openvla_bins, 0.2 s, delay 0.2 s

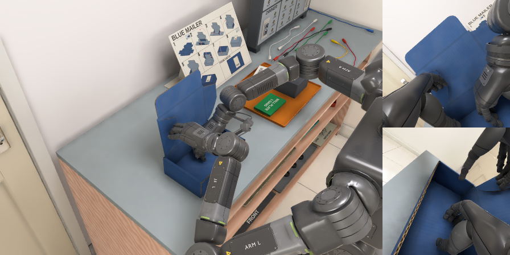R 68 94 1249, 2 71 71, -81 43 -41, 46, tips 15 17 125, 21 77 125, 4 78 125, -13 77 122, -27 79 109. L -11 50 1124, -33 42 84, 65 75 -12, 85, tips 15 4 125, 22 -96 125, 4 -97 125, -13 -97 122, -27 -96 107. Base. Camera 952, 0 -72 -69

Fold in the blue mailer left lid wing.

128 128 128 128 128 128 132 128 128 128 128 128 128 128 128 128 128 128 128 128 128 128 148 147 104 122 144 136 229 128 128 128 128 128 128 128 128 128 128 128 128 128 128 128 128 128 128
